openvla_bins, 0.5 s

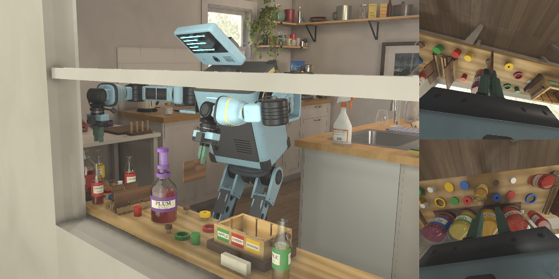R -529 -1 2083, 0 99 17, 79 10 -61, 26. L -33 88 1775, -18 98 -1, 71 13 -69, 4. Base. Camera 599, 0 -98 -18

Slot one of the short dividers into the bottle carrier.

128 128 128 128 128 128 61 128 128 128 128 128 128 0 132 138 127
